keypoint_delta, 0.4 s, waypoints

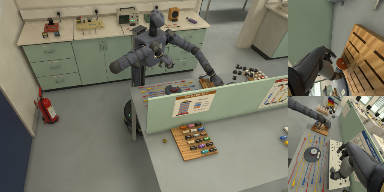R 203 889 1238, 1 99 11, 99 0 -13, 40, tips 15 9 116, 15 85 117, 7 43 74, -10 40 66, -22 39 60. L 756 1180 1345, 69 72 9, -12 0 99, 38, tips 15 -10 125, 15 -83 125, 6 -43 74, -10 -41 66, -22 -39 60. Base. Camera 1238, 2 70 71, 100 -3 0

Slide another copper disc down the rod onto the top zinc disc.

R500500500496500502505500500t500500500i500501501m500500500r500500500l500500500 L500520499501501495500501507t500496500i500505500m500500499r500500500l500500499 B500500500
